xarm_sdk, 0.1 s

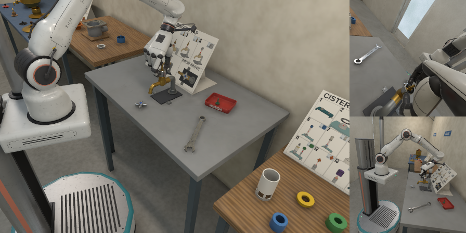R 539 146 974, -3 -2 -100, -74 -68 3, 16, tips 24 40 154, 25 90 156, 9 64 89, -15 61 80, -31 60 72. Base. Camera 223 -875 1570, 28 73 -62, 94 -33 4
arm.set_servo_cartesian([538.6, 146.3, 973.8, 178.2, 0.4, -47.5])
arm.set_gripper_position(101)
arm.move_thumb(23.5, 39.6, 153.7)
arm.move_index(24.7, 90.4, 155.8)
arm.move_middle(9.2, 63.9, 89.2)
arm.move_ring(-14.7, 60.7, 79.7)
arm.move_little(-31.2, 59.6, 72.4)
base.move(0.0, 0.0, 0.0)

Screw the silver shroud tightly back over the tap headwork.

arm.set_servo_cartesian([539.1, 147.5, 971.4, 178.4, 0.9, -73.6])
arm.set_gripper_position(7)
arm.move_thumb(24.8, 46.4, 152.0)
arm.move_index(25.5, 84.2, 153.8)
arm.move_middle(9.3, 63.1, 88.8)
arm.move_ring(-14.2, 60.6, 80.0)
arm.move_little(-30.5, 59.6, 72.4)
